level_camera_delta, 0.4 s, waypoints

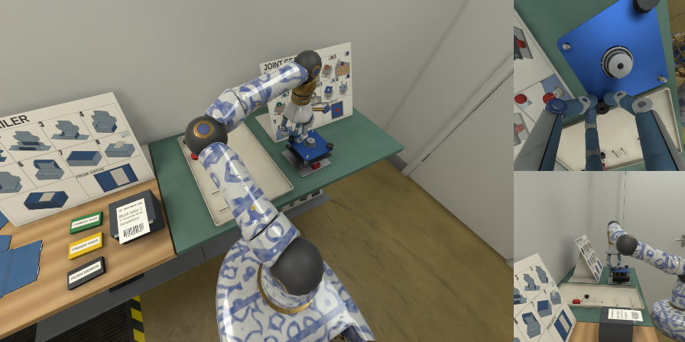R 133 514 546, 0 100 0, -48 0 -88, 13, tips 0 -12 144, 15 8 145, -12 -9 139. Base. Camera 613, 0 80 60, 100 0 0

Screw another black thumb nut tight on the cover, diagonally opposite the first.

R498500499500499501526t500487502i511508501m485524507
